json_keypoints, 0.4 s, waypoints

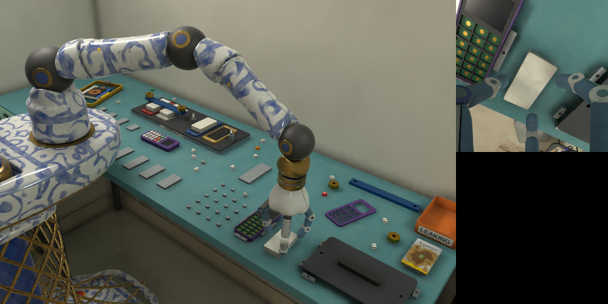R 240 -575 834, -1 1 -100, 1 -100 -1, 69, tips 0 -43 147, 37 21 146, -37 21 147. Base. Camera -449 -952 1516, 67 54 -51, 63 -77 2
{"arm": {"points": [240.4, -575.8, 953.5, 239.3, -530.2, 833.9, 240.0, -619.5, 833.1], "thumb": [0.0, -42.9, 146.5], "index": [37.0, 21.4, 146.4], "middle": [-36.7, 21.1, 146.7]}, "base": [0.0, 0.0, 0.000]}

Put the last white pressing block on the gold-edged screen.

{"arm": {"points": [243.9, -577.3, 935.8, 244.2, -532.4, 815.9, 244.8, -621.7, 815.7], "thumb": [0.0, -43.0, 146.5], "index": [36.8, 21.7, 146.5], "middle": [-36.7, 21.1, 146.6]}, "base": [0.1, 0.1, 0.000]}
